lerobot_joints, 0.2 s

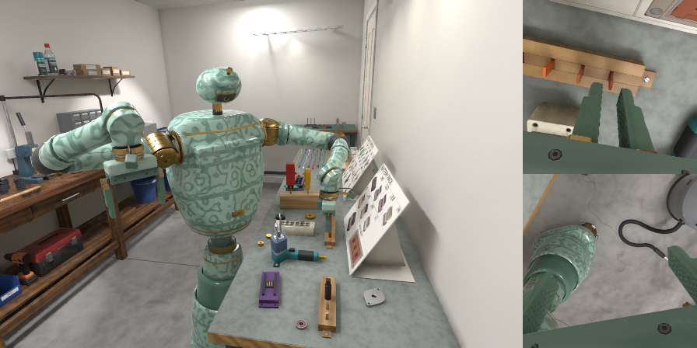R joints 152 85 -121 120 162 -141 91, 328 -413 325, 0 0 -100, 0 -100 0, 110. L joints 78 55 -94 116 101 -93 -51, 401 242 59, 1 -1 -100, 61 -79 1, 16. Torso joints 374. Base. Camera 1080 -610 613, -75 59 -29, 63 78 -4
{"right_j1.pos": 152.1, "right_j2.pos": 84.8, "right_j3.pos": -121.3, "right_j4.pos": 119.6, "right_j5.pos": 161.9, "right_j6.pos": -140.9, "right_j7.pos": 91.0, "right_grip.pos": 100, "left_j1.pos": 78.2, "left_j2.pos": 55.1, "left_j3.pos": -93.6, "left_j4.pos": 116.1, "left_j5.pos": 101.0, "left_j6.pos": -93.4, "left_j7.pos": -51.1, "left_grip.pos": 15, "t1.pos": 373.6, "forward.pos": 0.0, "left.pos": 0.0, "turn_left.pos": 0.0}

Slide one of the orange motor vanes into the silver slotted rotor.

{"right_j1.pos": 152.1, "right_j2.pos": 84.8, "right_j3.pos": -121.3, "right_j4.pos": 119.5, "right_j5.pos": 161.9, "right_j6.pos": -140.9, "right_j7.pos": 91.0, "right_grip.pos": 100, "left_j1.pos": 76.4, "left_j2.pos": 54.9, "left_j3.pos": -93.5, "left_j4.pos": 115.0, "left_j5.pos": 99.0, "left_j6.pos": -91.5, "left_j7.pos": -52.4, "left_grip.pos": 15, "t1.pos": 373.6, "forward.pos": 0.1, "left.pos": 0.0, "turn_left.pos": 0.0}
